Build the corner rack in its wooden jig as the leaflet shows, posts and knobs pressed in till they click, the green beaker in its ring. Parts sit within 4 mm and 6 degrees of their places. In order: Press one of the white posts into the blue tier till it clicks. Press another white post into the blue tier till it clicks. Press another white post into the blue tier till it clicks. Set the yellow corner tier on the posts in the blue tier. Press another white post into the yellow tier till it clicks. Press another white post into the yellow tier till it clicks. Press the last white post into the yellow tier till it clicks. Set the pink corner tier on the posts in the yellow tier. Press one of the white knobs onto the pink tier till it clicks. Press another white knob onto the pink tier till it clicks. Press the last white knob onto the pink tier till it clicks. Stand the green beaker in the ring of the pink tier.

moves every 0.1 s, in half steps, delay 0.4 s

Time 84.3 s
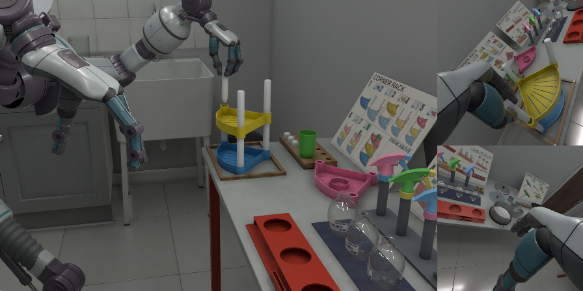C521 R453568422500600500594500466119t521486652i530630654m506630655e355581373 L505584653500600500412500547011t521458653i534428655m509426655e401596706

L498500499
L498502499
L498504499
L500508500
L500512500
L500512500
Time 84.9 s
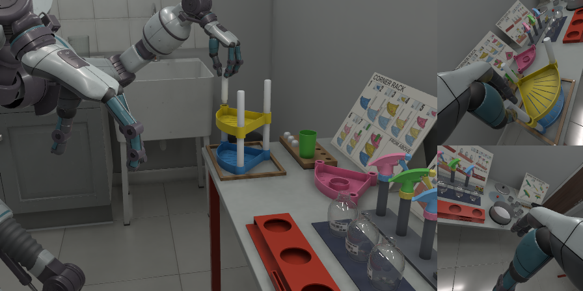C521 R453568422500600500594500466119t521486652i530630654m506630655e355581373 L505585653499600500412499547011t521458653i534428655m509426655e401596706

L500512500
L500512500
L500512500
L500512500
L500512500
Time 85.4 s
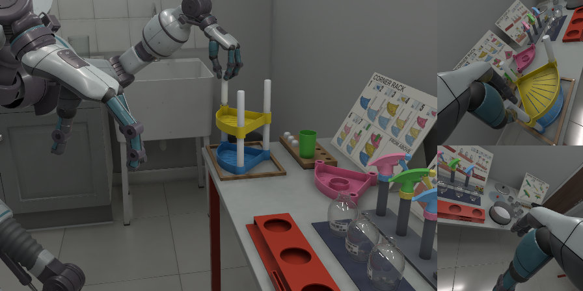C521 R453568422500600500594500466119t521486652i530630654m506630655e355581373 L505587653499600500412499547011t521458653i534428655m509426655e400597706

L500512500
L500512500
L500516500t503480494i498511496m499510496
L500520500t503477492i497512495m499511495
L502502501500500500500t504475491i497513495m499512495
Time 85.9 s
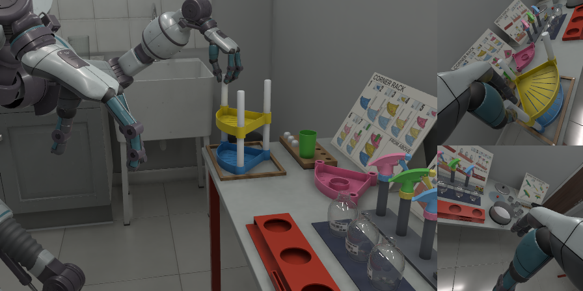C521 R453568422500600500594500466119t521486652i530630654m506630655e355581373 L505590653499600500412500547011t521458653i534428655m509426655e399599706

hold
Lt503474491
hold
hold
hold
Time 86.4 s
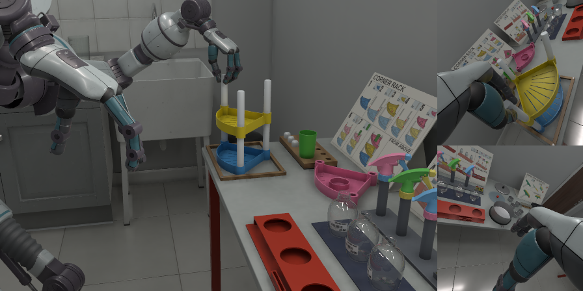C521 R453568422500600500594500466119t521486652i530630654m506630655e355581373 L505590653500600500412500548010t521458653i534429654m508426654e399600706

Lt503476491i498511496
Lt502488497i499506498m500505498
Lt500501500i499500500m500500501
Li500499500m500499500
Li500499500
L500502500t500499500i500499500m500499500
Lt500500499i500498500m500498500
Lt500504500i500493500m500494500
Lt501507500i500489500m500490500
Lt501507500i500492500m501493500
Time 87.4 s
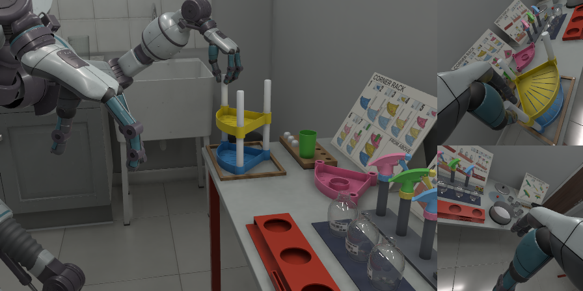C521 R453568422500600500594500466119t521486652i530630654m506630655e355581373 L505590653500600500412500547015t520461654i534427655m508425655e399600706

Lt501503500i500497500m501498500
Lt500499500
hold
hold
L500496500
L500474500t500504500i500496500m500497500
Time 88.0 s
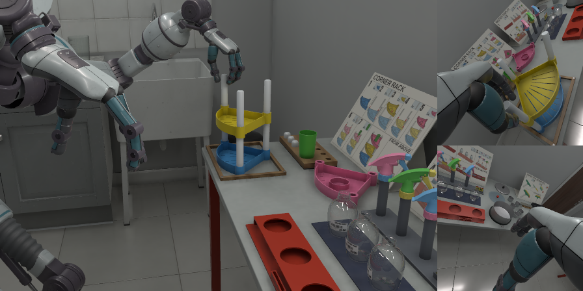C521 R453568422500600500594500466119t521486652i530630654m506630655e355581373 L505591653500600500412500547029t521467653i534418655m509417654e399600706

L504448498t500507500i500493500m500493500
L520436482500498500500t500510500i500490500m500490500
L540442461500496500500t500511500i500489500m500489500
L563466440500494500500t500511500i500489500m500489500
L577486428500494500500t500512500i500489500m500489500
L584500420500494500500i500492500
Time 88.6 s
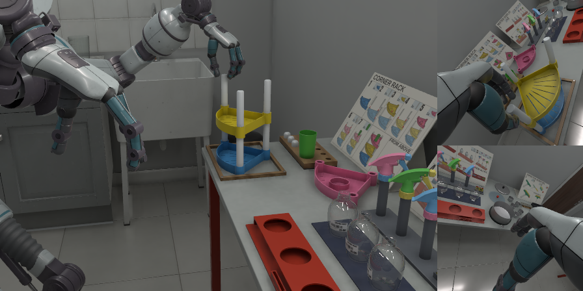C521 R453568422500600500594500466119t521486652i530630654m506630655e355581373 L506582651500600500412500547041t521473653i534411655m509411654e403595706

L584502420501492498500
L584512420499492497500
L583524422499494497500
L578542426499494497500
L573556430499492497500
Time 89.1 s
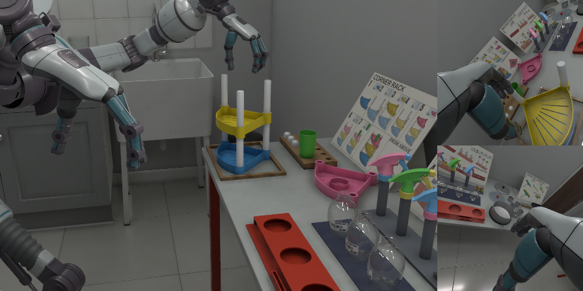C521 R453568422500600500594500466119t521486652i530630654m506630655e355581373 L523578635499600500410499543069t521487654i534397655m509397654e415578704

L568568434499492497500e552464468
L566572437499492497500e554470465
L565576439499494497500
L566574437499494497500
L565576436499494497500
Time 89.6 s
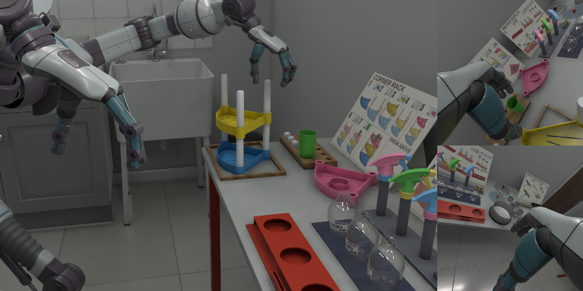C521 R453568422500600500594500466119t521486652i530630654m506630655e355581373 L544588614499600501407499536071t521488653i534396655m509397654e434556695

L565576436499492497500
L566576437499492497500
L566574437499494497500
L566574437499494497500
L565576439499492497500e568506427
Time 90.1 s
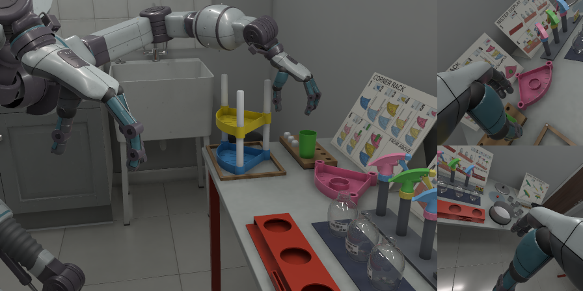C521 R453568422500600500594500466119t521486652i530630654m506630655e355581373 L559605600499600501405499531071t521488653i534396655m509397654e447548685

L565576436499492497500
L564574438499494497500
L560568443499494497500
L552564452499494497500
L535556470
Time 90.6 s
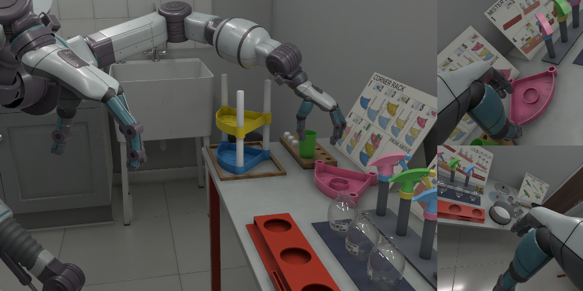C521 R453568422500600500594500466119t521486652i530630654m506630655e355581373 L578626582499600500403499524071t521488653i534396655m509397654e468545662

L518548485
L505530499
L500512500
hold
hold
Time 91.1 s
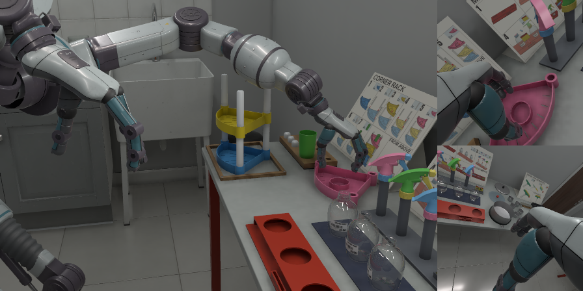C521 R453568422500600500594500466119t521486652i530630654m506630655e355581373 L589640571499600500402499521071t521488653i534396655m509397654e478549647

L502520497t500499500i500501500m500501500
L503538495
L503548495
L502538497
L501522498
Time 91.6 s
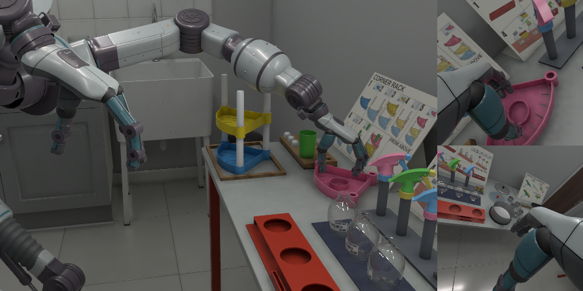C521 R453568422500600500594500466119t521486652i530630654m506630655e355581373 L589642571500600500402500521071t521488653i534396655m509397654e479550646

hold
hold
Lt501499500i500502500m500502500
Lt501496500i500505500m500505500
Li500505500
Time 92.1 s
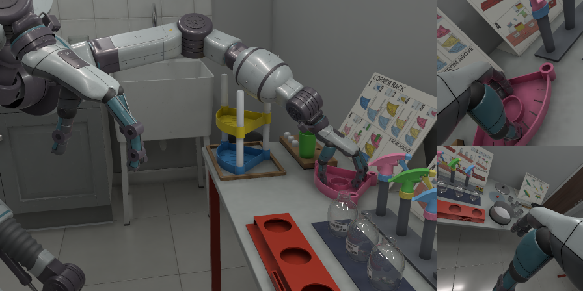C521 R453568422500600500594500466119t521486652i530630654m506630655e355581373 L590651570500600500402500521069t521487653i534397655m509397654e481554644

Lt500496500i500505500m500505500
Lt500496500i500505500m500505500
Lt500496500i500505500m500505500
Lt500501500i500505500m500505500
Li500505500m499500500
Lt500493499i500503499m500503499
